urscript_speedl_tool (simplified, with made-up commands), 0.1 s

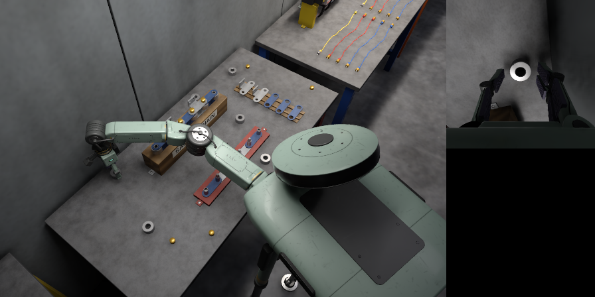R -448 1216 761, 0 100 1, -61 0 79, 63. Base. Camera 1259, 0 81 58, 100 0 0

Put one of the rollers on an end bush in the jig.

speedl(in_tool([0.002, -0.003, 0.055, 0.00, 0.00, 0.00]), a=5)
rq_move(122)
set_base([0.000, 0.000, 0.00])
